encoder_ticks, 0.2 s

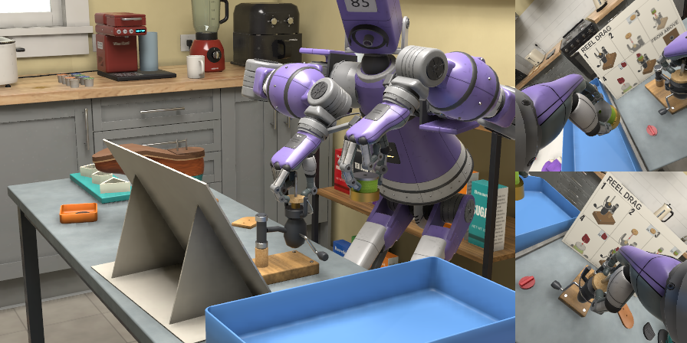R joints 132 -6 -95 69 -118 85 -93, 608 128 142, 0 0 -100, 98 -20 0, 19, tips 17 23 107, 17 69 108, 6 44 63, -10 43 55. L joints 124 52 -64 72 83 -77 -2, 654 322 230, 0 0 -100, -94 34 0, 36, tips 14 -19 124, 24 -70 125, 6 -70 126, -10 -44 56. Torso joints 298. Base. Camera 1777 1040 575, -74 -63 -24, -65 76 0
3553,1985,970,2829,706,3018,993,19,17,23,107,17,69,108,6,44,63,-10,43,55,3455,2644,1318,2866,2988,1176,2021,36,14,-19,124,24,-70,125,6,-70,126,-10,-44,56,298,0,0,2048

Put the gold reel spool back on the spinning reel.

3553,1986,970,2829,705,3017,993,4,17,26,106,17,65,107,6,45,63,-10,43,55,3455,2643,1318,2865,2988,1176,2021,21,15,-36,121,23,-63,123,6,-62,123,-10,-44,56,298,0,0,2048
